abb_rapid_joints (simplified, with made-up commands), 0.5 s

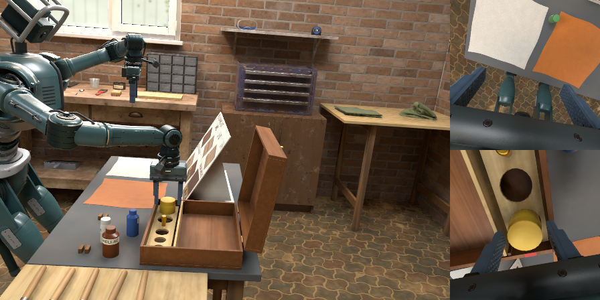R joints 74 48 -81 73 -99 84 -59, 546 -336 872, 1 0 -100, -99 11 -1, 61. L joints 111 31 -87 102 111 -100 74, 406 92 1121, 0 0 -100, 0 -100 0, 110. Torso joints 395. Base. Camera 521 -1559 1404, 15 95 -28, 99 -14 7
T_ROB_R: MoveAbsJ [74.4,47.7,-81.2,73.1,-99.2,83.6,-58.8], v10, fine, tool0;
T_ROB_R: g_MoveTo 61.2;
T_ROB_L: MoveAbsJ [111.4,30.8,-86.7,102.4,111.3,-99.6,74.1], v10, fine, tool0;
T_ROB_L: g_MoveTo 110.0;
Set_torso [394.9];
Set_base [0.0,0.0,0.0];

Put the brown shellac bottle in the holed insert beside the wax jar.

T_ROB_R: MoveAbsJ [76.6,57.4,-79.3,80.8,-96.6,88.0,-61.0], v150, fine, tool0;
T_ROB_R: g_MoveTo 58.2;
